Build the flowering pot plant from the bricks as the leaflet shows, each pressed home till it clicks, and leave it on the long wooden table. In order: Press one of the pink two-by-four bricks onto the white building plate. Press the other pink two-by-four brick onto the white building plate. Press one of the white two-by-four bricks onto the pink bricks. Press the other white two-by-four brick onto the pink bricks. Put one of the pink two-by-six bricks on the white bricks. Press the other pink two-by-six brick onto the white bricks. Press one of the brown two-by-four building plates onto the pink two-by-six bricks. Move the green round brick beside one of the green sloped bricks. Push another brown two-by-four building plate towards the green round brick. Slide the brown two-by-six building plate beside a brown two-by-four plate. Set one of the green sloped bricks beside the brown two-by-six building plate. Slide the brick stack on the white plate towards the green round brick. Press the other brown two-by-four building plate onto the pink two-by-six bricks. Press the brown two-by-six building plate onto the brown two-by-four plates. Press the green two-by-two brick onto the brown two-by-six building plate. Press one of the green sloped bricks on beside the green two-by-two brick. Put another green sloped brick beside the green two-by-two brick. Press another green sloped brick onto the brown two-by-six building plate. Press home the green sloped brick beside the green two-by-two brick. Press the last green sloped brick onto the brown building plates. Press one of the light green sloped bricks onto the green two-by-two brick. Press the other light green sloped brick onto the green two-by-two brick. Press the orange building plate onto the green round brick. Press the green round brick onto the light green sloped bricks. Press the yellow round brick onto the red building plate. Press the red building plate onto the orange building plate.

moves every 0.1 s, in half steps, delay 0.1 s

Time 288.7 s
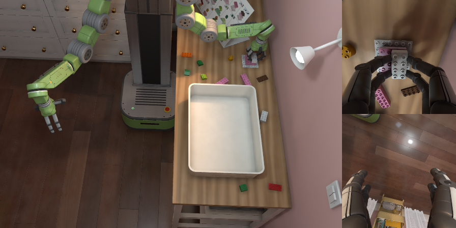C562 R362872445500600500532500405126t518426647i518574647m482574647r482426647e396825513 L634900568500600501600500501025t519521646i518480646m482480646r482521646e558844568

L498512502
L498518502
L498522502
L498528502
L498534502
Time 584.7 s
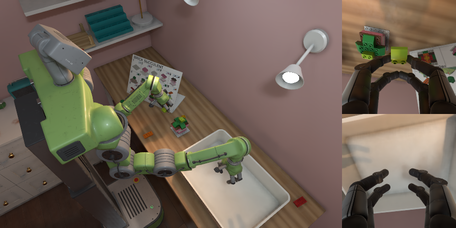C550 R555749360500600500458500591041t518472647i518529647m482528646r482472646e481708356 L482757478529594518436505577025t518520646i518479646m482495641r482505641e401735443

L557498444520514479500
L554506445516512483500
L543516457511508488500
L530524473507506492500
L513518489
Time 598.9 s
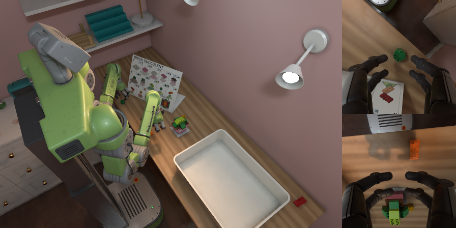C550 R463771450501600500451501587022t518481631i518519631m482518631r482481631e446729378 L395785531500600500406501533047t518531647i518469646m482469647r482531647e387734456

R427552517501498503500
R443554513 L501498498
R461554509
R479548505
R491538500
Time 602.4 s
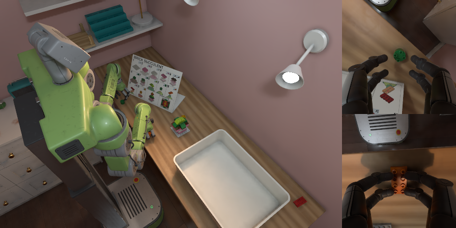C550 R447797454501600500450500586019t518483631i518518631m482517631r482482631e441738377 L396785531500600500406501533047t518531647i518469646m482469647r482531647e388734456

R499482497
R501478498
R501474498
R500470500
R499470497
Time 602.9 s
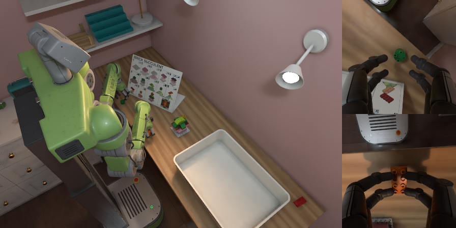C550 R447792454500600500450500586019t518483631i518518630m482517631r482482631e441737377 L396785531500600500406501533047t518531647i518469646m482469647r482531647e388734455

R499480497
hold
hold
L503508504502500501500
L502518508
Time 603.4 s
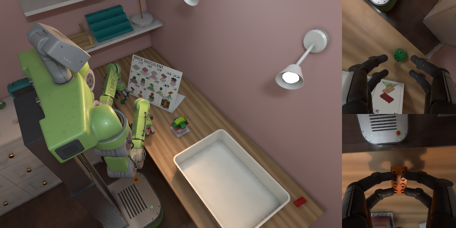C550 R447788454501600500450500586019t518483631i518518630m482517631r482482631e441737377 L396785531500600500406500533047t518531647i518469646m482469647r482531647e388735456

L501522507
L499522502t500497500i500502500m500503500r500497500
L499524497t500491500i500508500m500508500r500491500
R499498497 L499522497t500497500i500502500m500502500r500498500
L499516497t500492498i500512498m500512497r500488497
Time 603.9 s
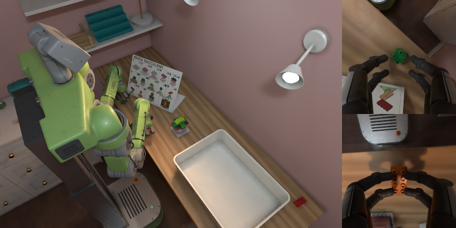C550 R447788454501600500450500586019t518483631i518518630m482517631r482482631e441737377 L396791533500600500406500533041t518528647i518471646m482472647r482528647e388736456

L499508497t500497500i500501500m500502500r500497500
L499504497t500495500i500504500m500504500r500496500
Lt500499500i500502500m500501500r500498500
Lt500489496i500518494m500517494r500483494
Lt500480491i500531487m500529487r500471486
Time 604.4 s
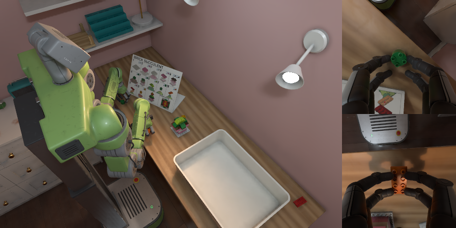C550 R447788454501600500450500586019t518483631i518518630m482517631r482482631e441737377 L396794533500600500406500533030t518522647i518476646m482478646r482521646e388737456

Lt500478490i500531486m500527487r500473486
Lt500479492i500529488m500515494r500485494
Lt500482494i500525491m500509498r500491498
L501496498t500485495i500522493m500506499r500494499
L501492498t500488496i500519494m500502499r500498499
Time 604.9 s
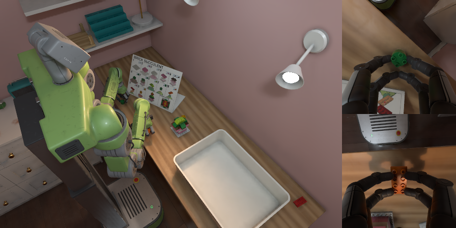C550 R447788454501600500450500586019t518483631i518518630m482517631r482482631e441737378 L396794533500600500406500533026t518520646i518479646m482494642r482505642e388737456

L499486497t500491498i500514496m500498501r500502501
L499478497t500493498i500510497m500495502r500505502
L499470497t500495498i500507498m500493502r500507502
L499462497t500496498i500505498m500493502r500507502
L501462498t500497499i500504499m500493502r500506502
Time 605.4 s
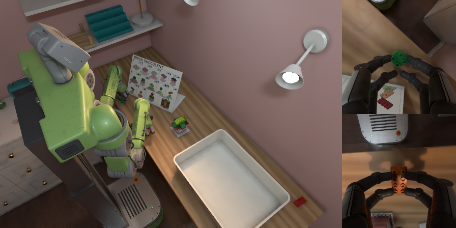C550 R447788454501600500450500586019t518483631i518518630m482517631r482482631e441737378 L396787533500600501406500533028t518522646i518478646m482487644r482512644e388735456

L501474498t500496499i500505499m500497501
Lt500493498i500510497m500503499r500497499
Lt500491497i500513496m500507497r500494497
L498498499m500506498r500494498
R503496495500498500500 L503496495t500489497i500516495m500507498r500493498
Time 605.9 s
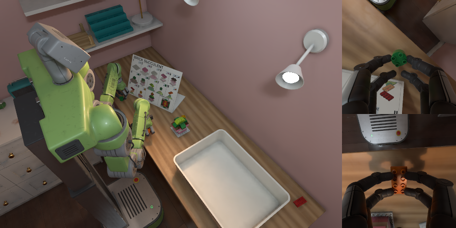C550 R447788454501600500450500586019t518483631i518518630m482517631r482482631e441737378 L396784533500600500406500533027t518521646i518478646m482489643r482510643e388734457

R522484480500486500500 L527490480499498502500t500481493i500527489m500515493r500484493
R546472466500474500500 L557482462499496502500t500473487i500538480m500524486r500476485
R562464452500462500500 L579474450500494500500t500473487i500538480r500478487
R570458447500452500500 L591470440501492498500t500472487i500539479m500522487r500478487
R570458447500446500500 L595468438501490498500
